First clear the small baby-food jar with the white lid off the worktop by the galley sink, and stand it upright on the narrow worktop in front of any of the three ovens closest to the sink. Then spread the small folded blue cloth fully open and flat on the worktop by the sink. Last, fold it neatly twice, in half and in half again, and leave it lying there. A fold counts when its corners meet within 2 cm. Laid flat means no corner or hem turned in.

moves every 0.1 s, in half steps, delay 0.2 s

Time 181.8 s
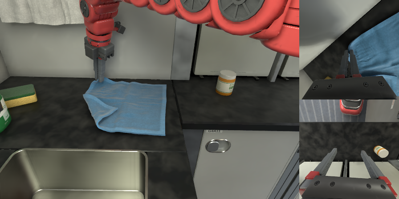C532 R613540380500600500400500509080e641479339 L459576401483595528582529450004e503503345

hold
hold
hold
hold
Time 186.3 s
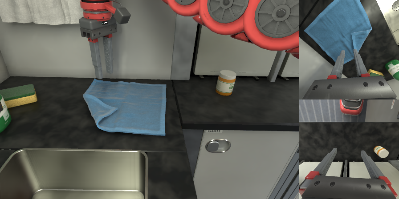C532 R614540380500600500400500509080e641478339 L473558371501600503438503422028e510495338

R503498495 L521494463495548497500e520486499
Re499498502 L519494470495538497500e515488500
Re497510505 L513496478496526499500e511490503
hold
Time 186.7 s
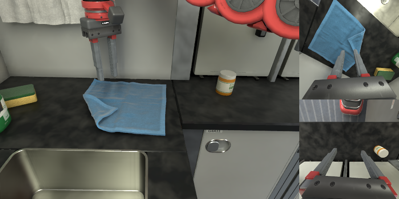C532 R613540380500600500400500509080e641477339 L476557366503600500418502442028e513493337

hold
hold
hold
hold
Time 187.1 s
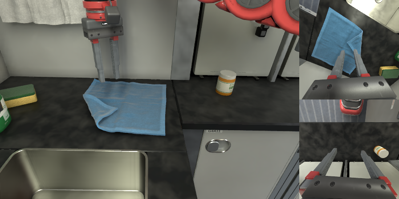C532 R614540380500600500400500509080e641479340 L476557365503600498415502448028e514492337

L502514493498500501500e503490503
L503534489496500501500e510494506
Re499490502 L504566482495500504500e513510503
L506590476495500504500
L505594480495500504500
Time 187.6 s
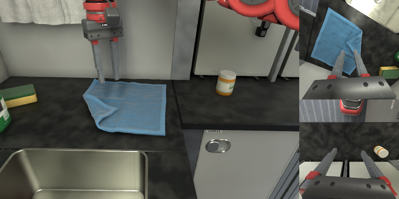C532 R613540380500600500400500509080e641478339 L476559364503600497415501448028e515492338

L504588482
L503572489
L502556493
L504538493
